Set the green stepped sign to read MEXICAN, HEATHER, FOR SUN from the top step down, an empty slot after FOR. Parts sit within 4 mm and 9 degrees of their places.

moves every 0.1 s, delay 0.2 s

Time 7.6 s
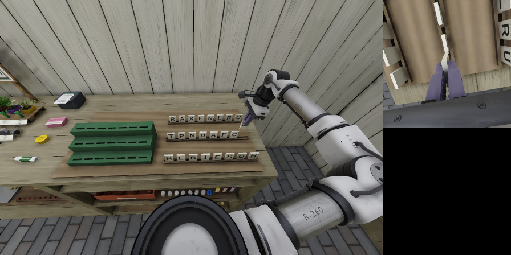C548 R556613363481598500496499600006e584566273

R441491497
R441494498
R441495498
R441496498e488489523
R441495497
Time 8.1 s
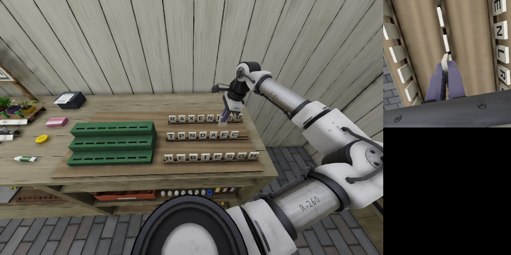C548 R527609362481598500496500600006e581561281

R441495497
R441495498
R441495498499500500500
R441495498
R441494498
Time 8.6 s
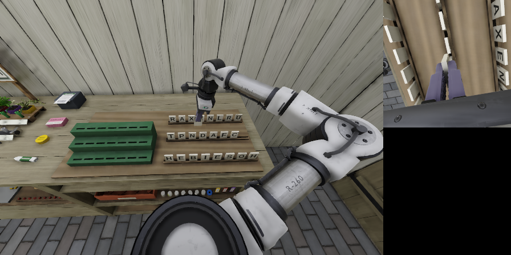C548 R500607361481598499496500600006e573556294

R441494498
R441493498
R441493498
R442493498
R442493498
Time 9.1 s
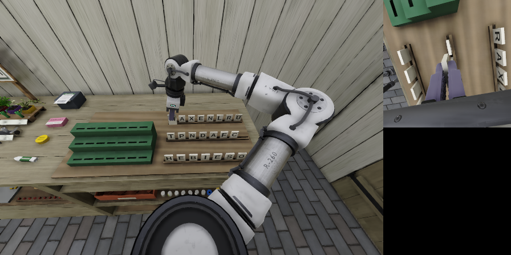C548 R470604359481598499496500600006e558551311

R442493498
R441492498e456498527
R441491498e454505527
R441492498e452504524
R441492499501500500500e449499519
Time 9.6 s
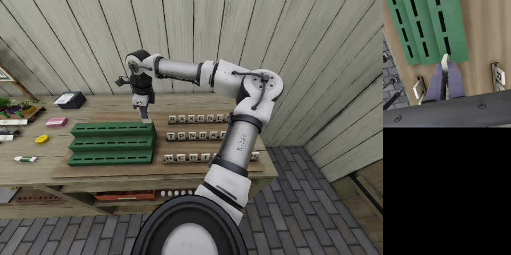C548 R438599358481598499496501600006e536549325

R441492498
R441492498
R441493498
R441494499
R441495499
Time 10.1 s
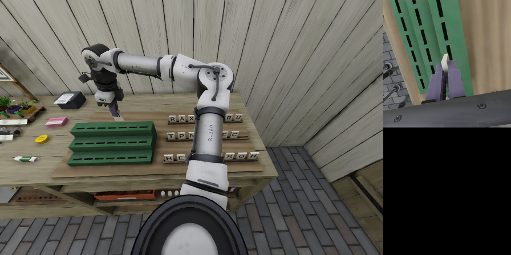C548 R408596357481598499496501600006e509548332

R441496499
R441499498
R441503498
R443511499
R449517499
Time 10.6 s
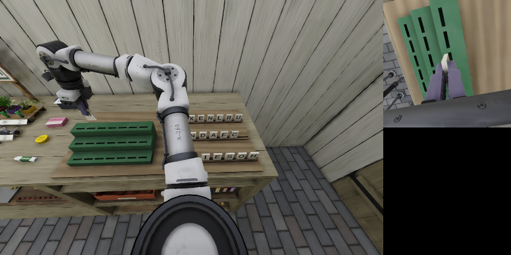C548 R378595356481598498496501600006e479550331

R465522500
R480521500
R493514502
hold
hold
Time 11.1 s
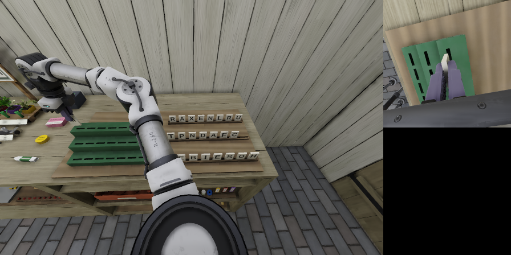C548 R365603355481598499496500600006e462556327

hold
R499508501
R498514501
R498515501
R499510500
R500508500
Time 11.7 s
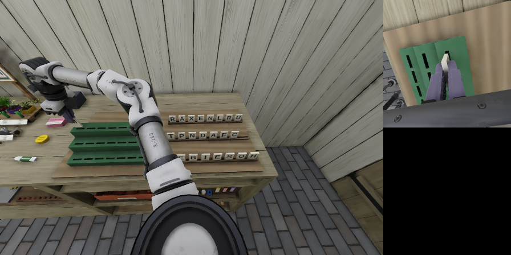C548 R365607356480598499496500600006e462558328

R500509500
R500511500
R500510500
R501507500
hold
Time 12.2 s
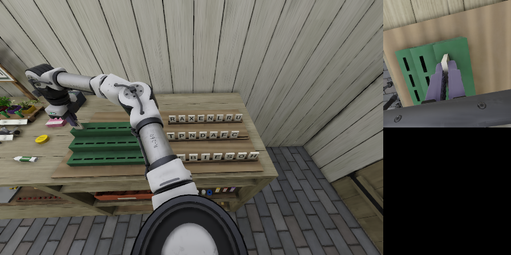C548 R364612356480598499496500600006e462560328

hold
R500501500
hold
R500501500500500500520
hold
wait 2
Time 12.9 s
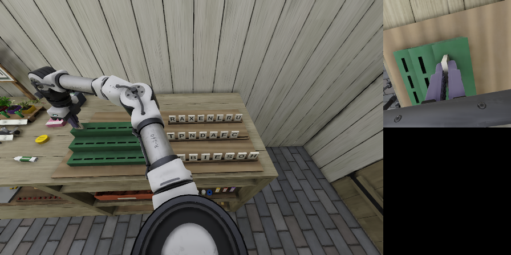C548 R365613356480598499496500600006e463560329

hold
hold
hold
hold
hold
hold
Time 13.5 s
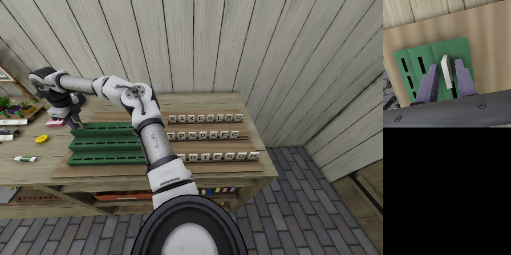C548 R365613356480598499496500600026e463560329

hold
hold
R500487500
R503473501
R517464505
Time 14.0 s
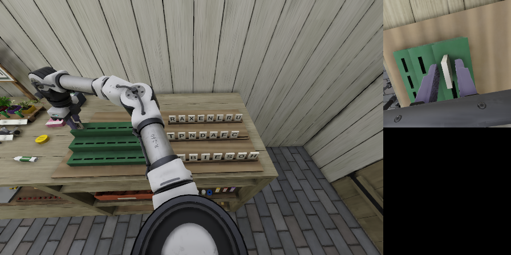C548 R365612356480598499496500600026e463560329

R534467509
R548478513
R555490514
R558501515
R558505514
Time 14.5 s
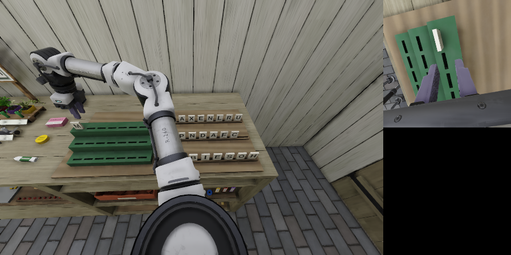C548 R382599360480598500496500600026e479552332

R558508514
R558508514
R558508514
R558507514
R558507514
